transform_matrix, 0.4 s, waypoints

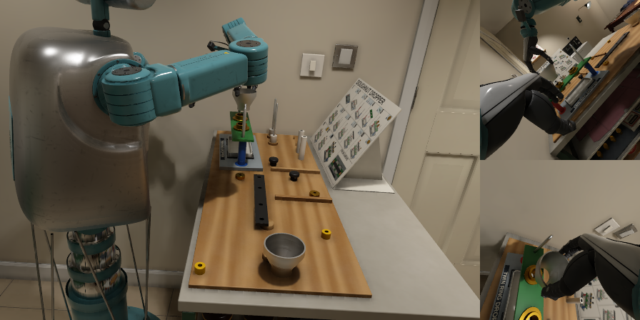R 554 136 226, 0 -1 -100, 87 49 -1, 76, tips 15 2 124, 21 93 126, 3 93 125. L 389 282 142, 30 -30 -91, -64 64 -42, 54, tips 15 -12 125, 21 -81 126, 4 -82 125. Base. Camera -124 -943 532, 49 77 -41, 86 -51 7
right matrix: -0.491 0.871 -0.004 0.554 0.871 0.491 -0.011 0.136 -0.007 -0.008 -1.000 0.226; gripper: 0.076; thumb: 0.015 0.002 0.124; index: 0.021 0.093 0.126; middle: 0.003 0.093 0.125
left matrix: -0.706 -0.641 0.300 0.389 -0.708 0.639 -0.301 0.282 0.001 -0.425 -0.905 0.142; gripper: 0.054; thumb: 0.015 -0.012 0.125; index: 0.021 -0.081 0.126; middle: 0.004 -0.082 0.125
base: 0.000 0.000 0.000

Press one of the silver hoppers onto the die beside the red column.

right matrix: -0.499 0.867 0.008 0.553 0.867 0.499 -0.006 0.150 -0.009 0.004 -1.000 0.209; gripper: 0.062; thumb: 0.016 0.031 0.123; index: 0.020 0.075 0.126; middle: 0.004 0.084 0.124
left matrix: -0.706 -0.641 0.300 0.389 -0.708 0.639 -0.302 0.282 0.002 -0.425 -0.905 0.142; thumb: 0.016 -0.012 0.125
